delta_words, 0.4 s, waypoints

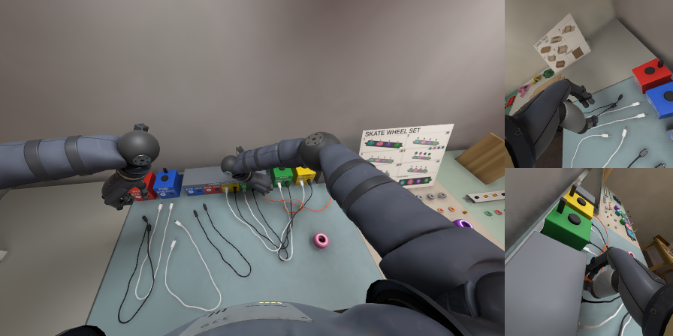R 45 636 409, 8 100 5, 99 -8 -8, 5, tips 12 36 124, 23 56 126, 6 56 125, -10 42 56, -22 42 51. L -342 437 254, -1 100 5, 96 0 29, 24, tips 15 -27 124, 23 -66 125, 6 -67 125, -10 -40 66, -21 -39 60. Base. Head -7 50. Camera 681, 0 77 64, 100 0 0

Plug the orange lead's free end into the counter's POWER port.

R left 1 up 1 away 8 tipaway 0 close 5t504517494i498490496m500492496r500499501l500500500 L right 0 tipright 1 open 1t500500500i500500500m500500500r499500500l500501500 B500500500
